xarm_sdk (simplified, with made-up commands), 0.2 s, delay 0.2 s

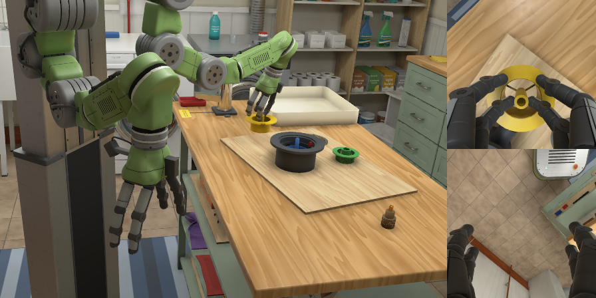R 392 -362 219, 0 0 -100, 0 100 0, 126, tips 18 -74 147, 18 74 147, -18 74 147, -18 -74 147. L 206 569 122, -28 2 -96, 6 100 0, 37, tips 18 27 147, 18 -26 147, -18 -16 148, -18 16 148. Base. Camera 839 -1022 696, -40 83 -39, 89 45 5
right.set_servo_cartesian([391.7, -362.2, 218.6, 179.9, -0.1, 180.0])
right.set_gripper_position(850)
right.move_thumb(18.4, -73.8, 146.7)
right.move_index(18.4, 73.7, 146.7)
right.move_middle(-18.4, 73.7, 146.7)
right.move_ring(-18.4, -73.7, 146.7)
left.set_servo_cartesian([206.5, 569.1, 122.3, 179.8, -16.3, 176.9])
left.set_gripper_position(251)
left.move_thumb(18.4, 26.8, 146.7)
left.move_index(18.4, -26.5, 146.7)
left.move_middle(-18.4, -15.9, 148.1)
left.move_ring(-18.4, 16.1, 148.1)
base.move(0.0, 0.0, 0.0)

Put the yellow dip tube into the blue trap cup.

right.set_servo_cartesian([391.8, -361.9, 218.7, 179.9, -0.1, 180.0])
left.set_servo_cartesian([245.0, 541.1, 165.0, 180.0, -16.0, 207.6])
left.move_thumb(18.4, 27.2, 146.7)
left.move_index(18.4, -27.1, 146.8)
left.move_middle(-18.4, -4.9, 144.1)
left.move_ring(-18.4, 5.5, 144.2)
base.move(0.0, 0.1, 0.0)
